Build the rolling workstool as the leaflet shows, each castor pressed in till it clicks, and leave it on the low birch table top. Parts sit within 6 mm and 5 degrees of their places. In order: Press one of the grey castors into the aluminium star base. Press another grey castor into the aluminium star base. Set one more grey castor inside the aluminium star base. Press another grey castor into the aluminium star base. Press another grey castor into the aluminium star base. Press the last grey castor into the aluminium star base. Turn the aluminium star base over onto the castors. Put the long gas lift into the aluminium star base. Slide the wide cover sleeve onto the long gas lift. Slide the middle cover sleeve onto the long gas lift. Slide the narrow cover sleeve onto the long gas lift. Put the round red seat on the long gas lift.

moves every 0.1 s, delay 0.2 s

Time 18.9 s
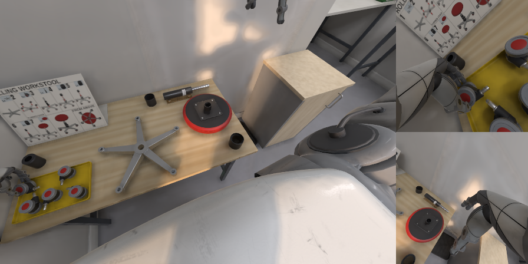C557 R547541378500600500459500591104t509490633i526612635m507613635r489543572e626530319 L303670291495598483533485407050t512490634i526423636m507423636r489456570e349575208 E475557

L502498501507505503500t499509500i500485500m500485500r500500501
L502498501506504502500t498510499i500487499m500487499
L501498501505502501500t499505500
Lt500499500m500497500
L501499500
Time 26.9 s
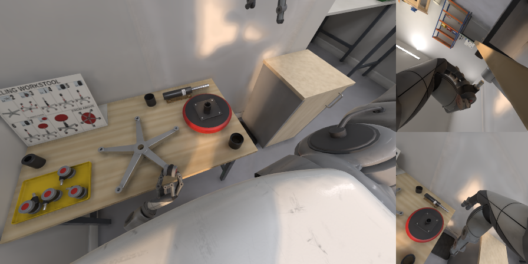C557 R547541378500600500459500591104t509490633i526612635m507613635r489543572e625530319 L470660298514461591401498514044t513484634i526423635m508423636r489454560e428639179 E475557

Lt507442474
Lt507442474
Lt507442475
Lt507442475
L499499498t507442474
Lt507442474
Lt507442474
Lt507442474
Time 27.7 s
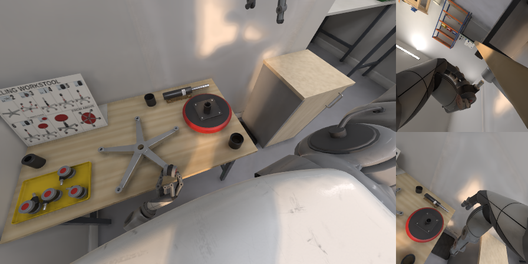C557 R547541379500600500459500591104t509490633i526612635m507613635r489543572e625530319 L470660298514461591401498515044t513484634i526423635m508423636r489454560e428639179 E475557

Lt508442474
L499502499500500499500t508442474
L498505499499500497500t508442474
L497506499499500496500t508442474
L498505499t508442474
L500506499t508442474
L500507499t508442474
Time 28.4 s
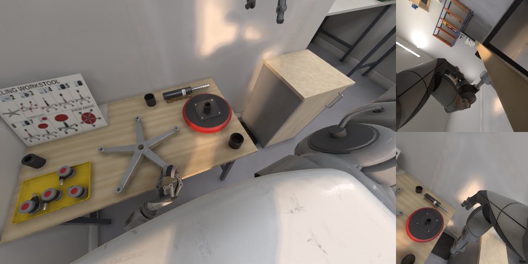C557 R547541379500600500459500591104t509490633i526612635m507613635r489543572e625530319 L469662298513462591401502515044t513484634i526423635m508423636r489454560e429639179 E475557

L500510499t508442474
L500512500t508442474
L499512500t508442474
L499512499t508442474
L500513499t508442474
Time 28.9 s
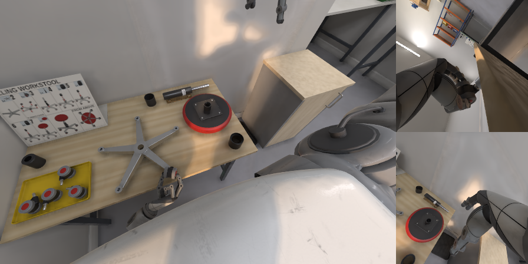C557 R547541379500600500459500591104t509490633i526612635m507613635r489543572e625530319 L469668298513461591401502515044t513484634i526423635m508423636r489454560e430640182 E475557

L499517499t508442475
L499518499t508442475
L499517499t508441475
L499512499t508441475
L499505498t508441475i498528490
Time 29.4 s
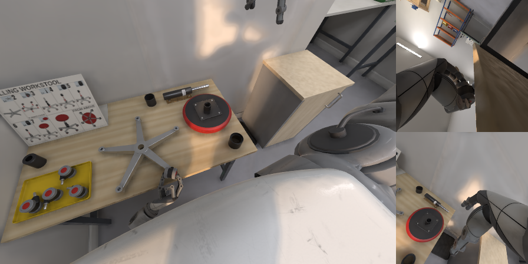C557 R547541379500600500459500591104t509490633i526612635m507613635r489543572e625530321 L469671299512459590401502515044t513484634i525424635m506423636r489454560e431642186 E475557

L499498498t508441475
L499492499t508441475
L499489499t508442475
L499490499t508442475
Lt508442475
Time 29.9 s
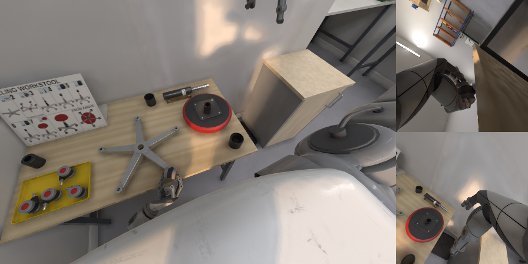C557 R547541379500600500459500591104t509490633i526612635m507613635r489543572e625530319 L469669298513462592401503515044t513484634i526424635m507423635r489454560e430641183 E475557

Lt508442475
Lt508442475
Lt508442475
Lt508442475
L500501499t503467493i498515497m499515495
L500505499t500499500i500501500m500501500
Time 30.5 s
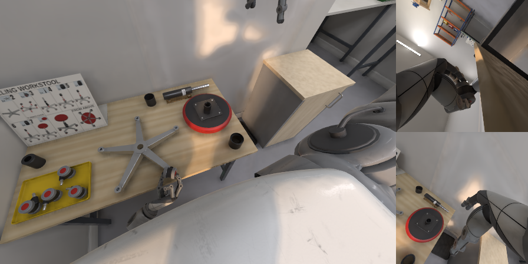C557 R547541378500600500459500591104t509490633i526612635m507613635r489543572e625530319 L469668298512462592401504515044t513484634i526424635m507423635r489454560e430640182 E475557

L500505499t500501500i500499500m500499500
L500502499
Lt500500499i500499500
Lm500499500
Lt500503500i500496500m500496500r500500501
Li500492500m499492500r500502505
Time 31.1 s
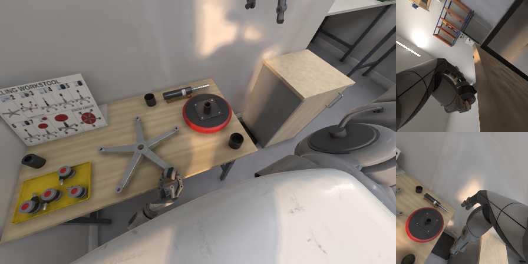C557 R547541379500600500459500591104t509490633i526612635m507613635r489543572e625530319 L469669298513461591401503515050t512487634i526421636m508421636r489454560e430641183 E475557

Li500490499m499490499r500501506
Lt500502500i500490500m499491500r500501506
Lt500501500i500495500m500496500r500501506
L499499497t500499500i500499500
L495497485r500501503
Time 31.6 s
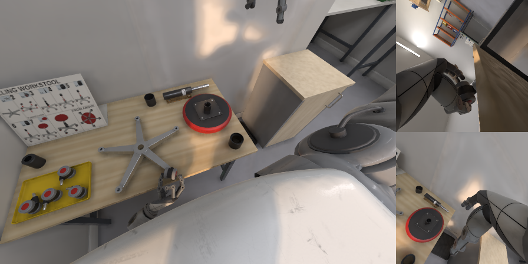C557 R547541379500600500459500591104t509490633i526612635m507613635r489543572e625530319 L469670298513462591401502515065t512490634i526409635m507409635r489455567e430641183 E475557

L490494473
L479483479497502501500r500500501
L467474493494505502500
L462474502490508502500
L463479504487510502500
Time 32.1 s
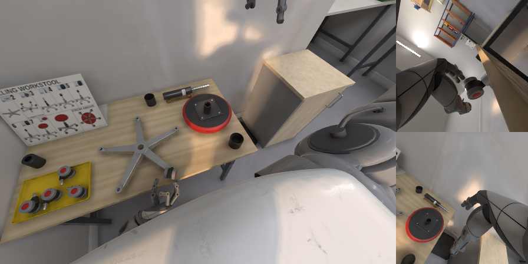C557 R547541379500600500459500591104t509490633i526612635m507613635r489543572e625530320 L462665290515465593401502517063t512489634i526410635m507409636r489456571e426637175 E475557

L463483504485510503500
L462484504485509503500
L459485504484509504500
L457486504484509504500
L455487505484508504500
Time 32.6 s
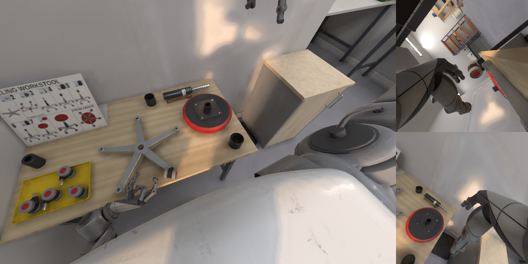C557 R547541379500600500459500591104t509490633i526612635m507613635r489543572e626530319 L443655293533492594406503533063t512489634i526410635m507409636r489456571e396626176 E475557

L454488506484507504500
L454489506484506505500
L453489506484506505500
L452489506483506506500
L452491507483505506500
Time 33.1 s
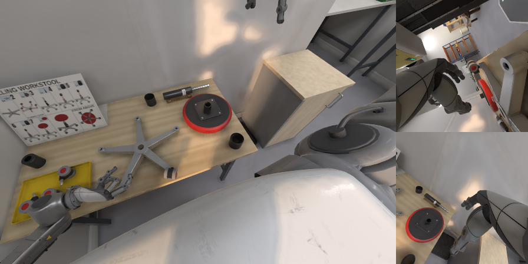C557 R547541378500600500459500591104t509490633i526612635m507613635r489543572e626530319 L418650296545525586411507544063t512489634i526410635m507409636r489456571e368605186 E475557

L452492507483504507500
L452493507483504507500
L453493507483504507500
L455495507483503508500
L456496508483502509500
